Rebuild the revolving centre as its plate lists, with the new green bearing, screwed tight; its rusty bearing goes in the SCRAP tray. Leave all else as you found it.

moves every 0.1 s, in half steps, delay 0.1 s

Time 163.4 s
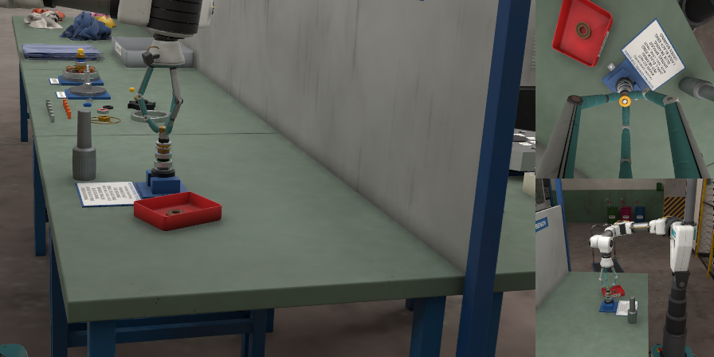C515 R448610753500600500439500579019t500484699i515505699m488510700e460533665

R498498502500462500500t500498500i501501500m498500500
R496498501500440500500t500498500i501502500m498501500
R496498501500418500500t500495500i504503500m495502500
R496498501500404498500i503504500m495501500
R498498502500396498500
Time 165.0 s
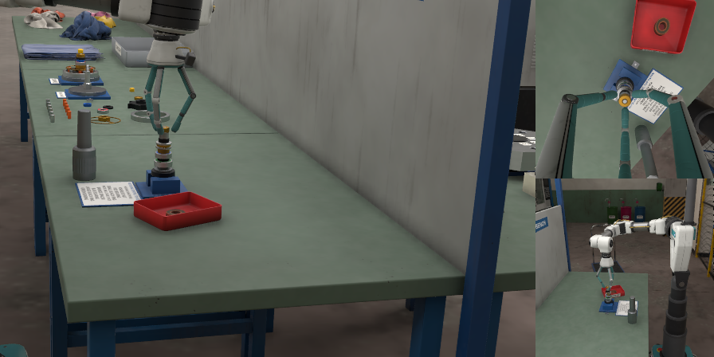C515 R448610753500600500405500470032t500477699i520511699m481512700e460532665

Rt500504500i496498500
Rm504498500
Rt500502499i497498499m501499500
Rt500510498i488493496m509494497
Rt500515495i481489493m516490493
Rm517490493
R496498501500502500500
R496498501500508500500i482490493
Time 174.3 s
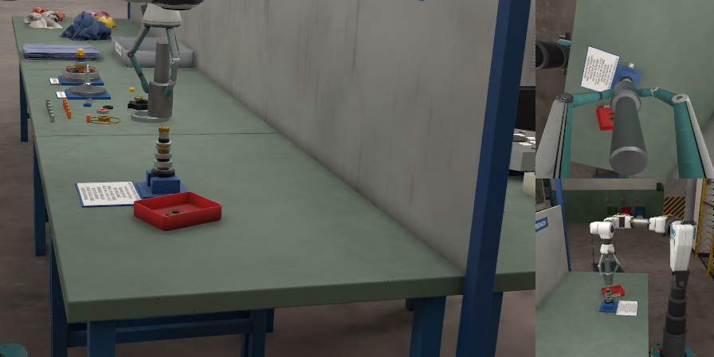C515 R446589754499600500599501512046t500472698i526516699m474516699e460521666

hold
hold
hold
R496492501500500498500
hold
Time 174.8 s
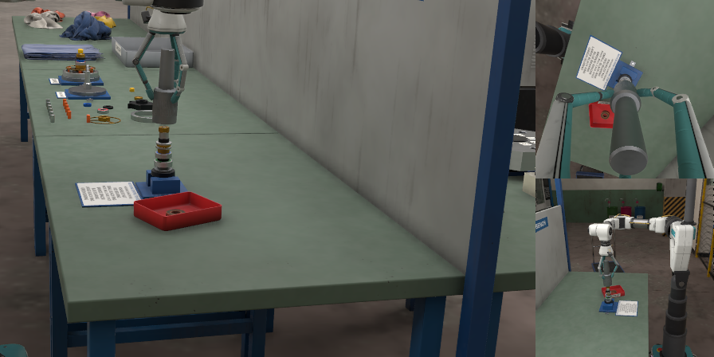C515 R448591753499600500597501523046t500472698i526516699m474516699e460522666

hold
R496510501
R494528501
R494550499
R496560499
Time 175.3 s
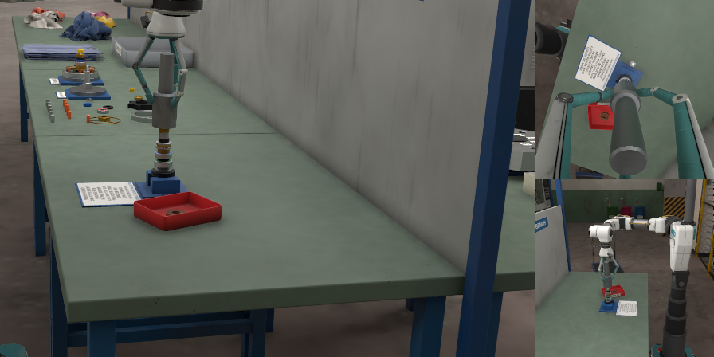C515 R448594753500600500597500523046t500472698i526516699m474516699e460523666

R496564499
R496564499
R496552501
R498542502
R496530501t500541484i445466469
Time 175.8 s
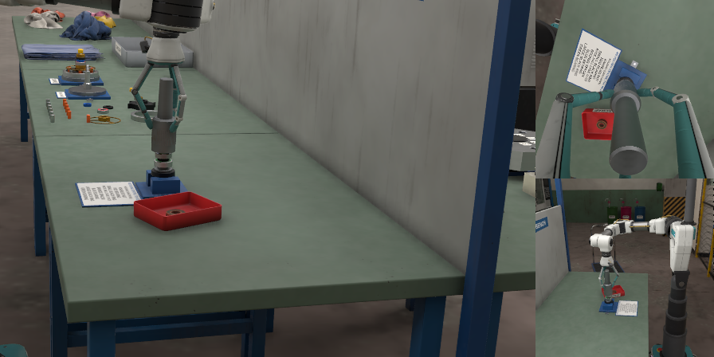C515 R448609753500600500597500523046t500472698i526516699m474516699e460530665

R496526501
R496524501
R496524499
R498522500
R498520500
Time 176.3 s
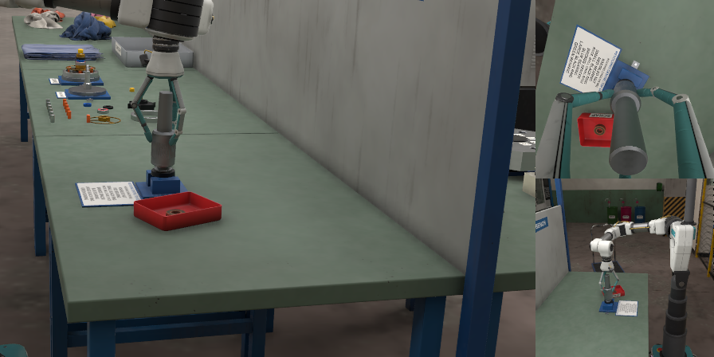C515 R448617753500600500597500523046t500472698i526516699m474516699e459534666

R498510502
hold
hold
R498496502500516500500
R498496502500534500500
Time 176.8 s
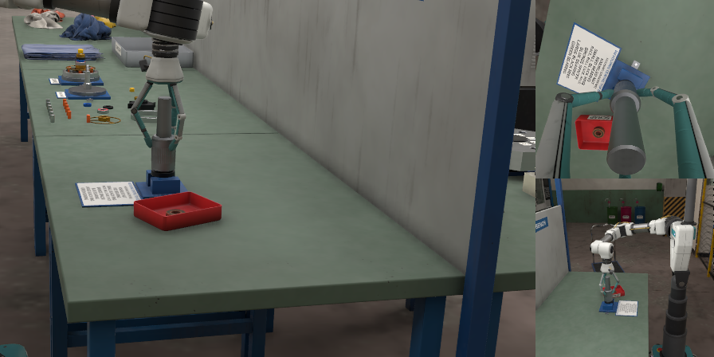C515 R448619753500600500597500523046t500471698i526516699m475516698e459536666

R498496502500560500500
R498496500500584500500
R498496500500604500500
R498496500500620500500
R498494500500628500500e499512494
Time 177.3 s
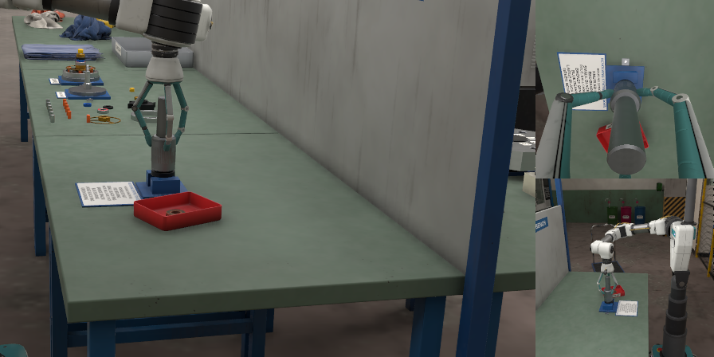C515 R448619753500600500596500471046t500471698i526515699m475516698e459537666

R498494500500632500500
R498494500500632500500i444468469m552467471
R498494500500632500500
R498494500500632500500e497514493
R498494500500632500500
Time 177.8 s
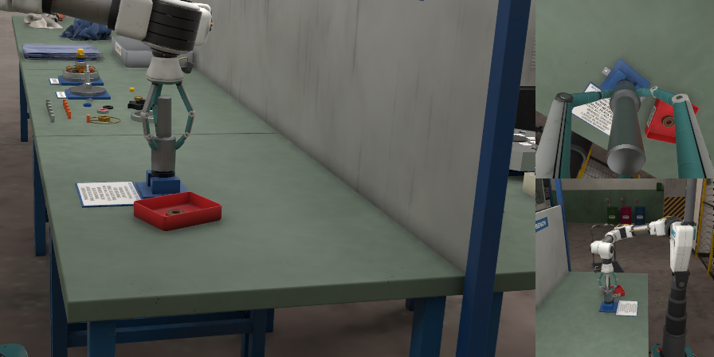C515 R448619753500600500542500409046t500471698i526515699m474515698e459540665

R498494500500632500500
R498494500500632500500
R496492499500632500500e497514495
R496492499500632500500e497514495
R496492499500632498500i446468469m554469470e497514495
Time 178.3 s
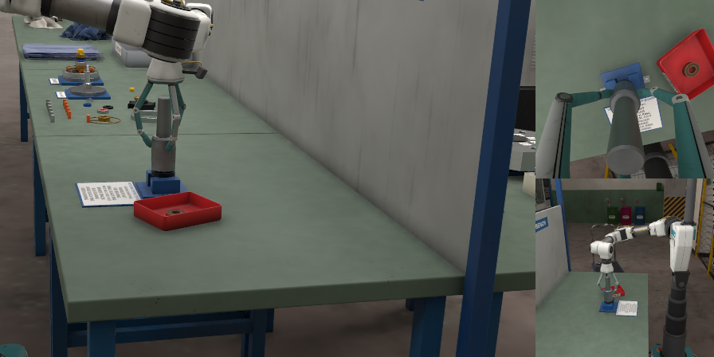C515 R448619753500600500443500418046t500471698i525515699m474515698e458544665

R496492499500632498500e497516495
R496492499500632498500e497516495
R496492499500632500500e494518497
R496492499500632500500e494518497
R496492499500632500500e494520497
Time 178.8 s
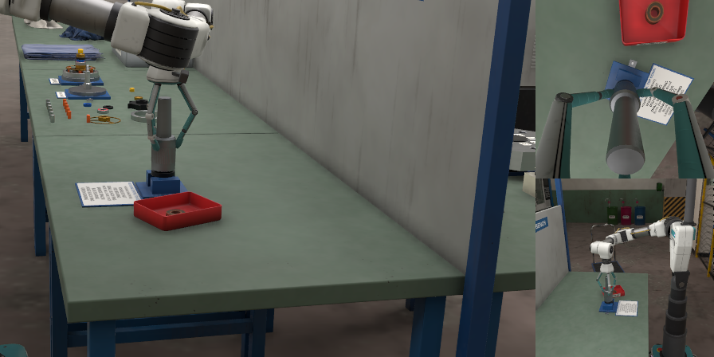C515 R448619753500600500401500489046t500471698i525516699m474515698e457547665

R496490499500632498500e494520499
R496490501500632498500e494520499
R496490501500632500500e494520501
R496490501500626500500e494520501
R496490501500590500500e496512501
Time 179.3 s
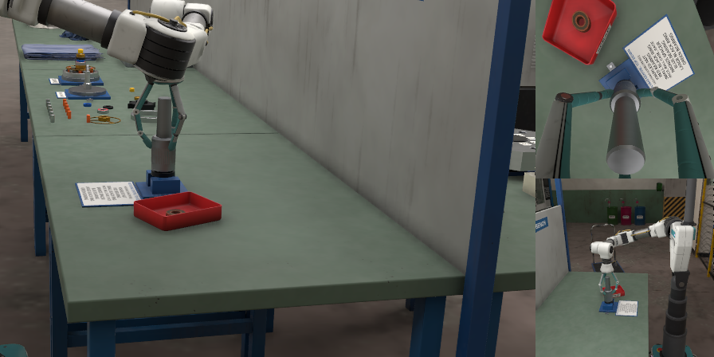C515 R448619753500600500441500581046t500471698i526516699m474515698e456552665

R496490501498550498500
hold
hold
R498490502500500500500
hold
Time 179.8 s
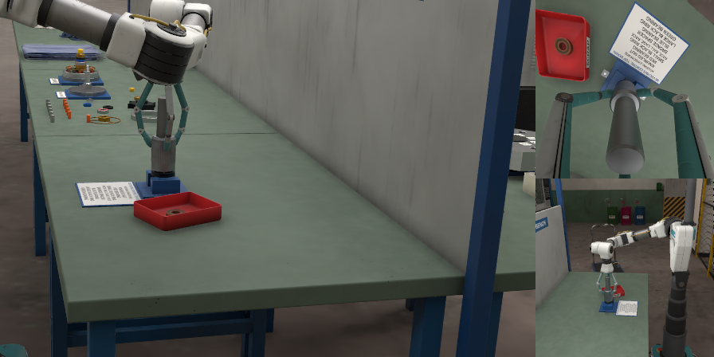C515 R448619753500600500468500595046t500471698i526516699m474515698e455554665

hold
hold
R498496502t500522494i470482488m529483489
R496496501500498500500t500501500i500500501m500500501
R496496501500492500500t500499500i501500500m499500500
R498496502498484500500t500499500i501501500m499501500
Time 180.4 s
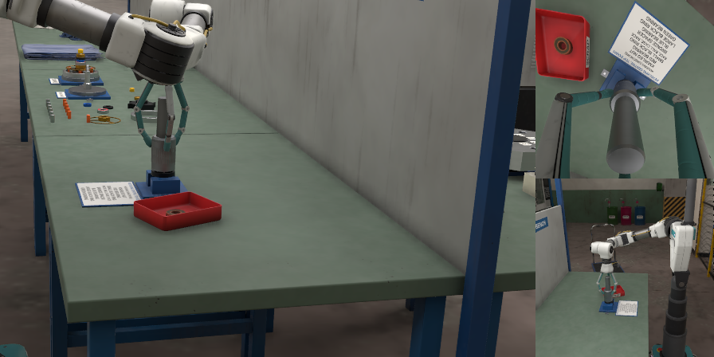C515 R448619753500600500468500595050t500469698i527516700m473516699e455554665

R498498502498462500500t500499499i501501499m499501499
R498498502498436500500t500499500i502501500
R498500500500404500500t500494500i505502500m496503500
R498498500500380500500t500493501m496503501
R498498500500364500500t500495501m496502501
